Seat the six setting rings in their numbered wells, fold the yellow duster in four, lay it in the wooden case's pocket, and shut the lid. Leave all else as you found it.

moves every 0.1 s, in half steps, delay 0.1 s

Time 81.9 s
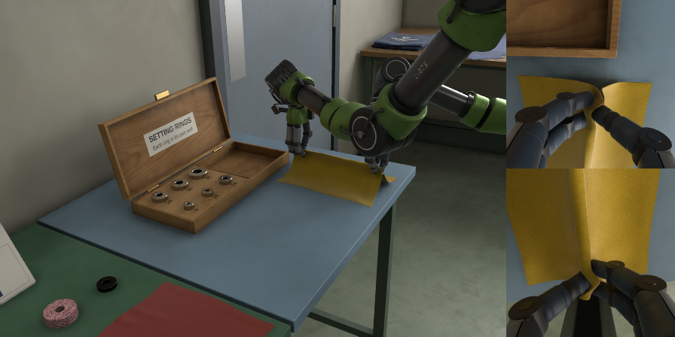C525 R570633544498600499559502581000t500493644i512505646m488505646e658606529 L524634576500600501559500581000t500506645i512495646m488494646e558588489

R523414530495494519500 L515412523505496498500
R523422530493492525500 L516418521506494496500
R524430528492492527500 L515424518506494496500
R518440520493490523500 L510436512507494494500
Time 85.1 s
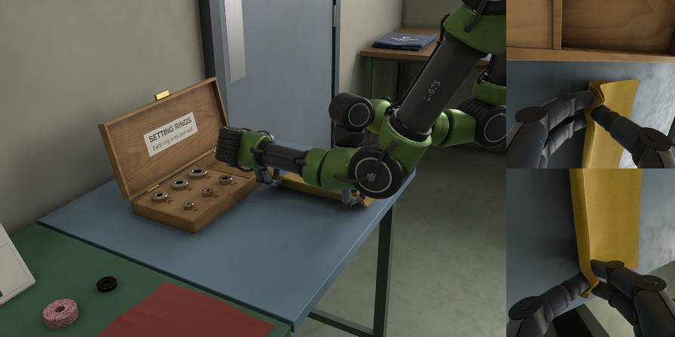C525 R552643516527587542547450573000t500493644i512505646m488505646e627604528 L504643546527586543546450573000t500506645i512495646m488494646e554598463

hold
R503500499
hold
Rt500517491i500488494m500487494 Lt500482490i500514493m500513493
Rt500503497i500500498m500499498 Lt500496496i500501497m500501497
Rt500485501i500517501m500516501 Lt500516500i500484500m500484500
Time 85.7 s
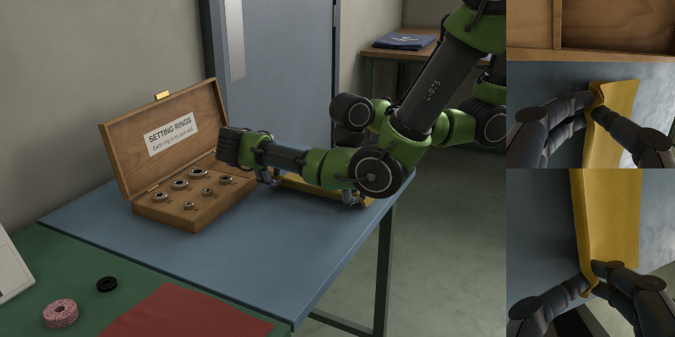C525 R552643516527587542547450573000t500493644i512505646m488506646e627604528 L504643546527586542546450573000t500506645i512495646m488494646e554598463

Rt500476501i500523501m500523501 Lt500525501i500478501m500477501
Rt500475502i500524501m500525501 Lt500526502i500475501m500476501
Rt500485500i500514500m500515500 Lt500515501i500485501m500486501
Rt500495500m500506500 Lt500505500i500493500
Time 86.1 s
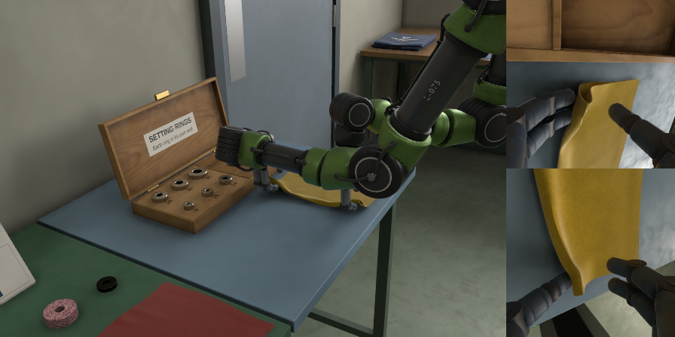C525 R552643516527587542547450573043t500469646i512529646m488530647e627604528 L504643546527586542546450573043t500531645i512471646m488470647e554598463

Lm500499500
R501494498 L503494499
R500482496 L500482496
R496470492 L496470492
R496466492 L497464490
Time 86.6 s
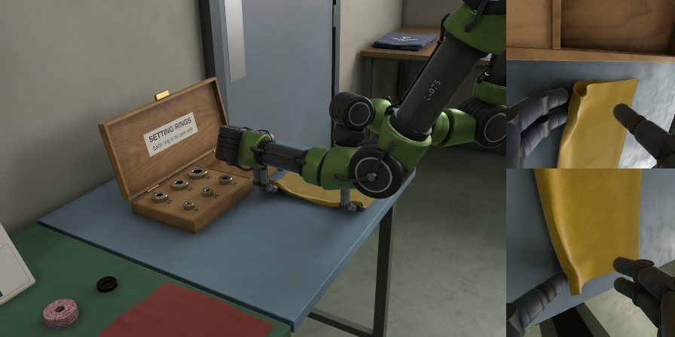C525 R552642516527587542547450573045t500468645i512531646m488531647e626604528 L504642546527586542546450573045t500532645i512469647m488470647e554598463

R495468496502494501500 L497468490502502505500
R495474507504482506500 L496474492504506518500
R495478519507464511500 L496478492507514537500
R496482533511442517500 L499480491514524559500
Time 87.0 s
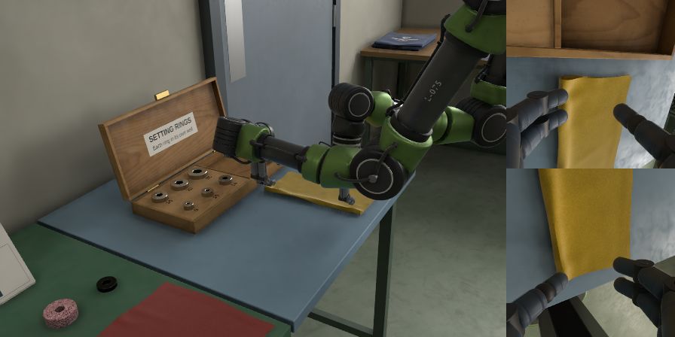C525 R550636516522587545543450575045t500468645i512531646m488531647e626604527 L503636544522587543551452571045t500532645i512469647m488470647e555599461

R495482541516422521500 L504480489520534578500
R495484547522406526500 L507482488522542594500
R494484549526396527500 L507484486523550605500
R494486549531390526500 L508488484522558607500
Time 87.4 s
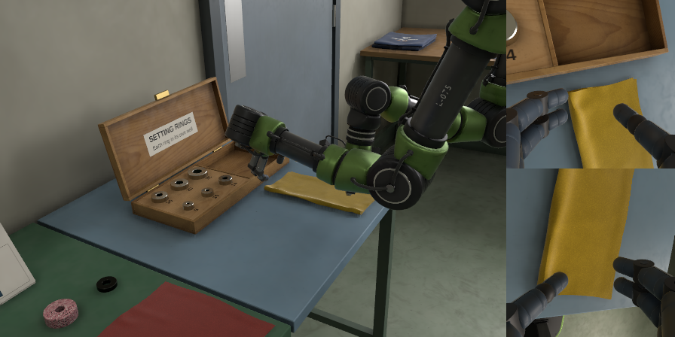C525 R548634522492583555516447583045t500468645i512531646m488531647e634605530 L502633543495586551578472556045t500532645i512469647m488470647e563602457

R493488547534390523500 L510490485520564606500
R493492547538390523500 L512492485517568603500
R494494545542392520500 L512496485515570602500
R495496543544392519500 L513496483513574601500
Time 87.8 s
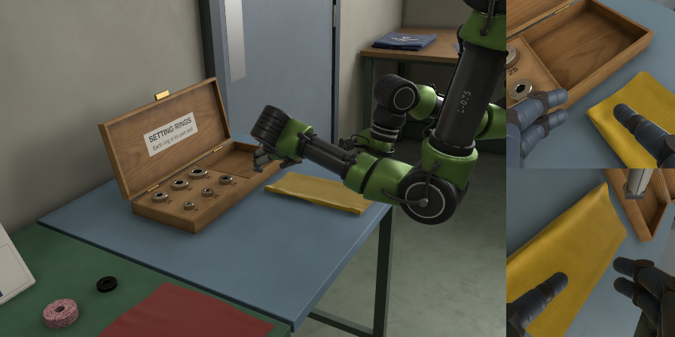C525 R546631532439565545469428562045t500468645i512531646m488531647e657606536 L503631540466561572593533517045t500532645i512469647m488470647e577606448

R493498540546394515500 L513498483510578598500
R493500540548394514500 L515500484505582596500
R492502538551396513500 L514502486501584594500
R493502536554396510500 L516502487498586591500
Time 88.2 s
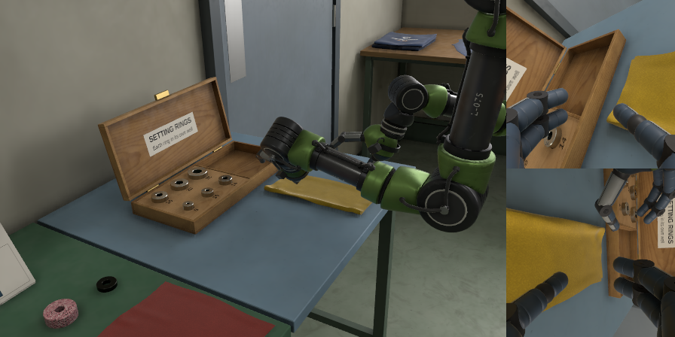C525 R544630538416552517451415519045t500468645i512531646m488531647e666604534 L505630538473539588564576486045t500532645i512469647m488470647e580606445

R494504534555398506500 L516502487496586590500
R494504532559398503500 L520504486490588588500
R493506529561400502500 L522506487487590587500
R494506528562402500500 L523506489483592585500
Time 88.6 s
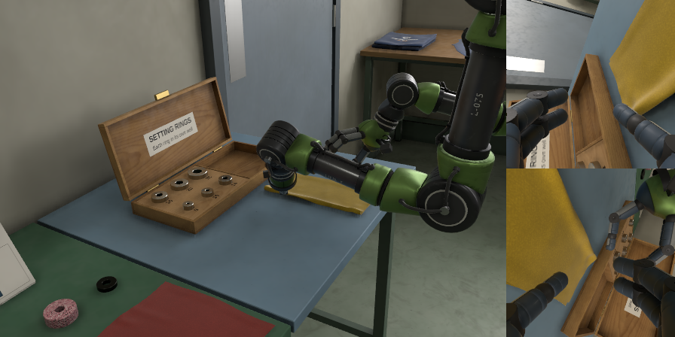C525 R542631544416549478462416461045t500468645i512531646m488531647e665605529 L508631536503533594500594467045t500532645i512469647m488470647e580606445

R493508525563404496500 L525506490477592583500
R493508523567404493500 L529506492474592582500
R492510521568404489500 L533508491470590581500
R494512517571406488500 L535510492466590579500
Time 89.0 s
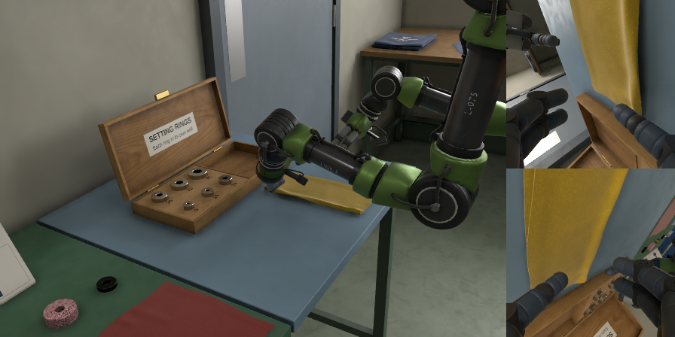C525 R541633548438564454498441419045t500468645i512531646m488531647e655606531 L513633534531554578437573475045t500532645i512469647m488470647e577606448

R495514513572408484500 L539514493460590577500
R496516509573410482500 L541516492457590576500
R498518506572414480500 L543518493454586572500
R499520502568420479500 L545518493456578567500
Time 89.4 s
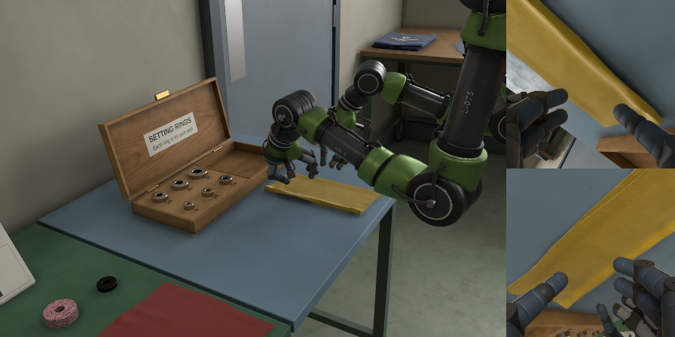C525 R541636551471588461545477414045t500468645i512531646m488531647e645606534 L519636532532585543406532509045t500532645i512469647m488470647e578606449

R501520498559432479500 L542518497459566557500
R502518494547448483500 L537518497466550545500
R502514494531466490500 L527516497476532529500
R504508495517482496500 L516508497488516515500
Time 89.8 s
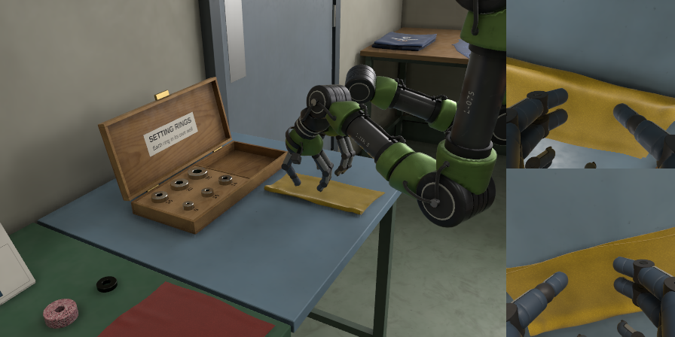C525 R541640552495599490577497436045t500468645i512531646m488531647e640606534 L526640530508599509411503545045t500532645i512469647m488470647e583606447

R503504499 L507504498496506505500
hold
L503500499
hold
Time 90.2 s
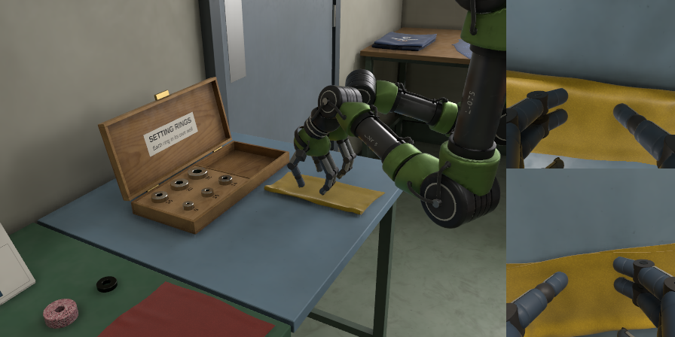C525 R541641551498600497582500443045t500468645i512531646m488531647e640606534 L527641530502600503414500551045t500532645i512469647m488470647e584606447

hold
R500508494 L504508500
R500516489 L504518500
R500526487 L506526500
R500528489 L504528500
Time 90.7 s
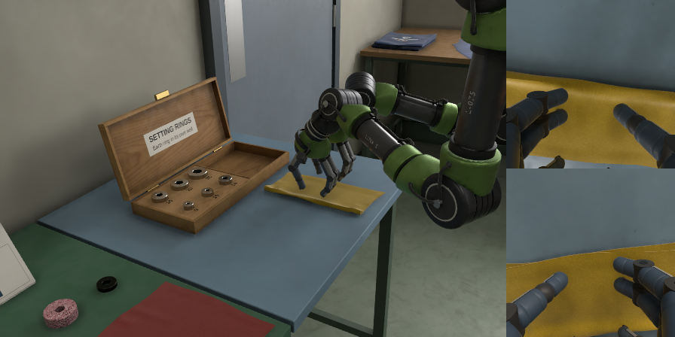C525 R541643550497600497582500443045t500468645i512531646m488531647e641606534 L528643530502600503414500551045t500532645i512469647m488470647e584606446

R501528492 L504528500
R501522496 L502524501
R501514498 L503516499
R501506498
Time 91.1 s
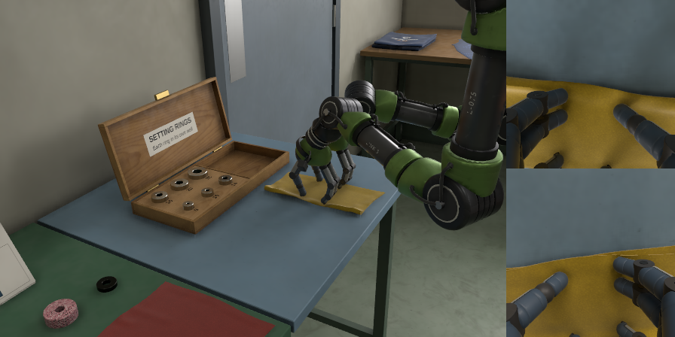C525 R541648549498600497582500443045t500468645i512531646m488531647e641606534 L528648530502600503414500551045t500532645i512469646m488470647e584606445

Ri500500501
Li500500501
hold
Rt500504500i500497501m500495500 Lt500496500i500503500m500504500
Rt500505500i500496501 Li500504500m500505500
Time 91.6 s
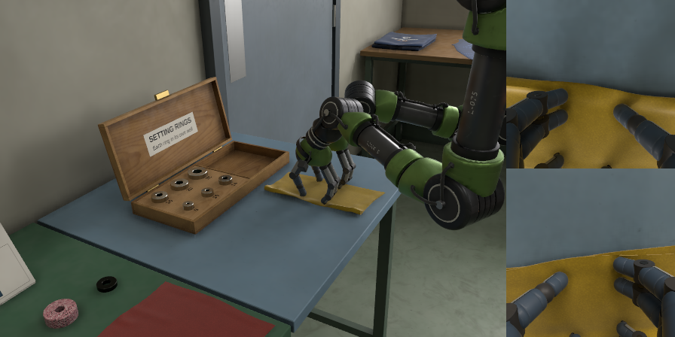C525 R541648549498600497582500443045t500468645i512531646m488531647e641606534 L528648530502600503414500551045t500532645i512469646m488470646e584606445

Rm500495500 Lt500496500
Rt500505500i500496501m500495500 Lt500496500i500504500m500505500
Rt500505500i500496500m500495500 Lt500496500m500505500
Rt500505500i500496500m500495500 Lt500496500i500504500m500505500
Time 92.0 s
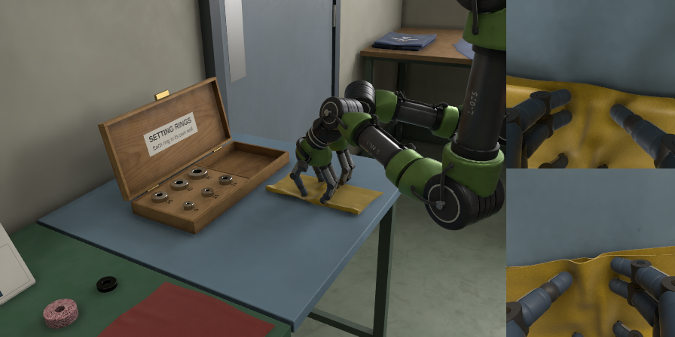C525 R541648549498600497582500443034t500475645i512527646m488524647e641606534 L528648530502600503414500551036t500527645i512473646m488476646e584606445

Rt500505500i500496500m500495500 Lt500496500i500504501m500505500
Rt500505500i500496501m500495500 Lt500496500m500505500
Rt500504500m500495500 Lt500496501i500503501m500505500
Rt500504500i500496501m500495500 Lt500496500i500504500m500505500
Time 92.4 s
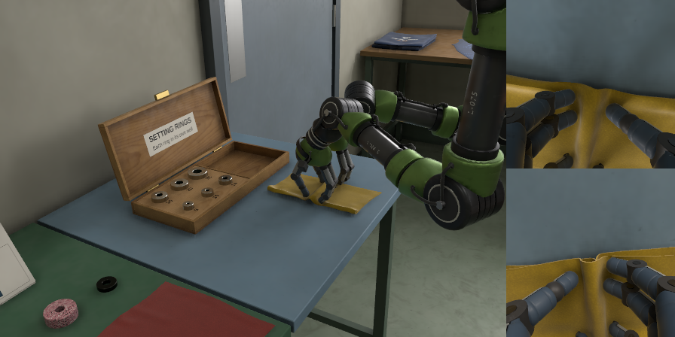C525 R541648549497600497582500443024t500480645i512523646m488519647e641606534 L528648530502600503414500551028t500523645i512477646m488480646e584606445

Rt500504501i500496501m500495500 Lt500496500i500504500m500505500
Rt500504501i500496501m500495500 Lt500495500i500504500m500505500
Rt500505500i500496501m500494500 Li500504500m500505500
Rt500506500i500495501m500494500 Lt500496501i500503501m500505500
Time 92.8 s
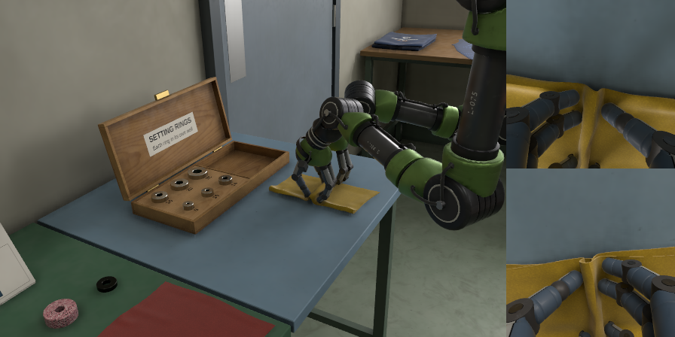C525 R541648549497600497582500443014t500485646i512519646m488513647e641606534 L528648530502600503414500551017t500518645i512482646m488486647e584606445

Rt500506500i500495500m500494500 Lt500496501i500503501m500505500
Rt500506500i500495500m500494500 Lt500496500i500503501m500505500
Rt500506499i500495500m500494499 Lt500495500i500504500m500505500
Rt500506499i500496500m500493499 Lt500495500i500504500m500505500
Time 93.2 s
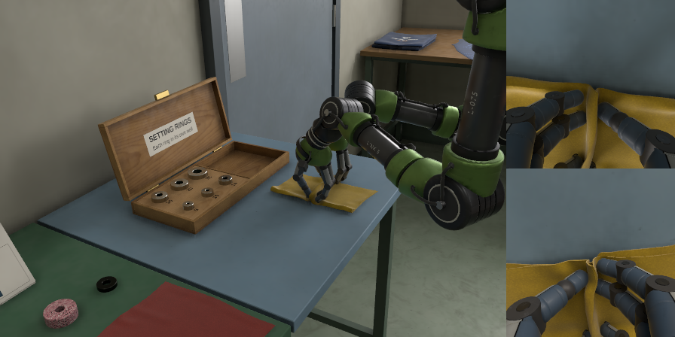C525 R540647549497600497582501443003t500490646i512513646m488508647e641606534 L528648530502600504414500551007t500513645i512486646m488491647e584606445

Rt500501499i500496500m500493499 Lt500496500i500504500m500505500
Ri500495500m500498499 Lt500496501i500504501m500506500
Lt500497500i500504500m500506499
Rt500501500i500495500 Lt500500499i500505500m500502499
